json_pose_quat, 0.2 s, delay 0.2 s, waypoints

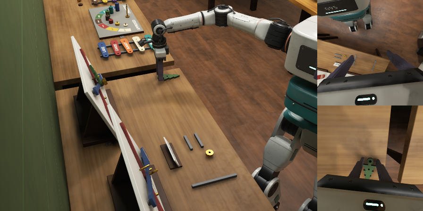R 247 -726 20, 0 0 -100, -56 -83 0, 47. L 350 130 434, 0 0 -100, 0 100 0, 128. Base. Camera 1249 396 997, -52 -59 -61, -74 68 -3
{"right": {"position": [0.247, -0.726, 0.020], "rotation": [0.000, 0.956, -0.294, -0.001], "gripper": 0.047}, "left": {"position": [0.350, 0.130, 0.434], "rotation": [0.000, 0.000, 1.000, 0.000], "gripper": 0.128}, "base": [0.000, 0.000, 0.000]}

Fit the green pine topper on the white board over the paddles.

{"right": {"position": [0.246, -0.726, 0.014], "rotation": [0.002, 0.956, -0.294, 0.001]}, "left": {"position": [0.349, 0.131, 0.434]}}
